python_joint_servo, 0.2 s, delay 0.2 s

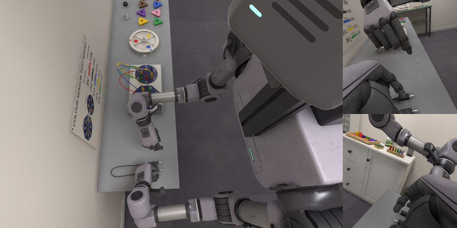R joints -1 7 88 -125 103 100, 300 -97 908, -32 16 -94, 1 99 16, 10, tips 15 29 125, 22 64 125, 5 44 74, -11 40 66, -27 37 59. L joints 4 -5 78 -144 95 110, 331 17 862, -40 -7 -91, -20 98 1, 10, tips 15 -29 124, 22 -64 126, 5 -43 74, -11 -40 66, -27 -38 59. Torso joints 585. Base. Camera 327 120 1812, -10 -37 -92, -99 14 6
right.servo_j([-0.013, 0.129, 1.543, -2.184, 1.796, 1.745])
right.gripper.move(0.010)
right.move_thumb(0.015, 0.029, 0.125)
right.move_index(0.022, 0.064, 0.125)
right.move_middle(0.005, 0.044, 0.074)
right.move_ring(-0.011, 0.040, 0.066)
right.move_little(-0.027, 0.037, 0.059)
left.servo_j([0.075, -0.089, 1.354, -2.521, 1.657, 1.913])
left.gripper.move(0.010)
left.move_thumb(0.015, -0.029, 0.124)
left.move_index(0.022, -0.064, 0.126)
left.move_middle(0.005, -0.043, 0.074)
left.move_ring(-0.011, -0.040, 0.066)
left.move_little(-0.027, -0.038, 0.059)
torso.move(0.585)
base.move(0.000, 0.000, 0.000)

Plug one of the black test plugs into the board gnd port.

right.servo_j([0.150, 0.074, 1.261, -2.349, 1.766, 1.915])
right.move_thumb(0.014, 0.029, 0.124)
right.move_little(-0.027, 0.038, 0.059)
left.servo_j([0.300, -0.099, 0.989, -2.564, 1.655, 2.057])
left.move_thumb(0.014, -0.029, 0.124)
left.move_middle(0.005, -0.044, 0.074)
